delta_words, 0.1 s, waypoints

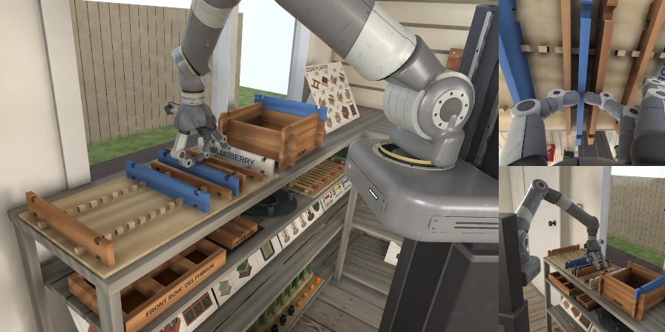R -127 388 922, 3 100 5, 58 -5 81, 5, tips 0 -16 158, 30 111 168, 0 13 160, -30 109 168. Base. Camera 448, 2 39 92, 100 -6 0

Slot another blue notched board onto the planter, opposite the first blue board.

R up 17 tipnear 1 close 5t500506497i500492505m500491494r500492505 B500500500
